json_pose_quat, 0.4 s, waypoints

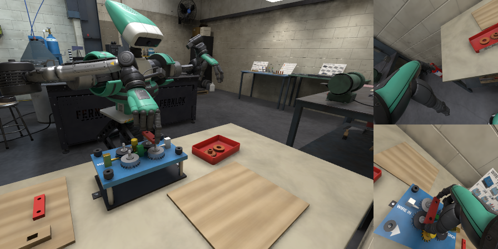R 461 -338 152, -1 -1 -100, 93 -37 0, 50, tips 15 4 125, 15 93 126, 6 45 63, -10 43 55, -22 42 51. L 379 228 252, 1 0 -100, -100 0 -1, 96, tips 15 12 123, 21 -106 124, 4 -106 125, -13 -107 122, -28 -104 102. Base. Camera 822 -707 383, -49 79 -36, 84 54 3
{"right": {"position": [0.461, -0.338, 0.152], "rotation": [0.002, 0.827, 0.562, -0.006], "gripper": 0.050, "thumb": [0.015, 0.004, 0.125], "index": [0.015, 0.093, 0.126], "middle": [0.006, 0.045, 0.063], "ring": [-0.010, 0.043, 0.055], "little": [-0.022, 0.042, 0.051]}, "left": {"position": [0.379, 0.228, 0.252], "rotation": [0.002, -0.707, 0.707, -0.002], "gripper": 0.096, "thumb": [0.015, 0.012, 0.123], "index": [0.021, -0.106, 0.124], "middle": [0.004, -0.106, 0.125], "ring": [-0.013, -0.107, 0.122], "little": [-0.028, -0.104, 0.102]}, "base": [0.000, 0.000, 0.000]}

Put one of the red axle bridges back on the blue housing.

{"right": {"position": [0.462, -0.334, 0.152], "rotation": [0.001, 0.827, 0.563, -0.004], "gripper": 0.035, "thumb": [0.015, 0.021, 0.125], "index": [0.015, 0.076, 0.127], "middle": [0.007, 0.045, 0.063], "ring": [-0.010, 0.044, 0.055], "little": [-0.021, 0.041, 0.051]}, "left": {"position": [0.378, 0.228, 0.252]}}
